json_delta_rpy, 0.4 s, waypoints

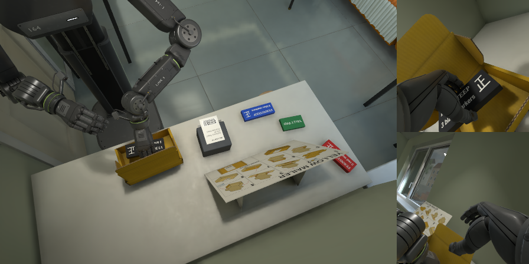R 468 47 1103, 35 64 -69, 72 29 63, 52, tips 13 7 105, 18 72 105, 4 72 105, -10 72 102, -24 74 92. L 511 116 878, 3 0 -100, -98 19 -3, 46, tips 13 -5 105, 18 -64 105, 4 -64 105, -10 -64 102, -23 -62 92. Base. Camera 853 201 1740, -36 14 -92, 36 93 0

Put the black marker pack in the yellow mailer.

{"right": {"position": {"x": -0.2, "y": 0.4, "z": 0.1}, "thumb": {"thumb_x": 0.2, "thumb_y": 0.1, "thumb_z": 0.0}, "index": {"index_x": 0.0, "index_y": 0.6, "index_z": 0.0}, "middle": {"middle_x": 0.0, "middle_y": -0.2, "middle_z": 0.0}, "ring": {"ring_x": 0.0, "ring_y": 0.5, "ring_z": 0.0}}, "left": {"position": {"x": -0.6, "y": -0.2, "z": -48.9}, "rotation": {"roll": 0.1, "pitch": -0.1, "yaw": 0.1}, "grip": 0.39, "thumb": {"thumb_x": 0.0, "thumb_y": -20.0, "thumb_z": -2.0}, "index": {"index_x": -0.3, "index_y": 10.9, "index_z": -1.9}, "middle": {"middle_x": 0.2, "middle_y": 6.0, "middle_z": -1.3}, "ring": {"ring_x": 0.3, "ring_y": 2.0, "ring_z": -0.5}, "little": {"little_x": 0.2, "little_y": 0.7, "little_z": 0.0}}, "base": {"forward": 0.1, "left": 0.1, "turn_left": 0.0}}
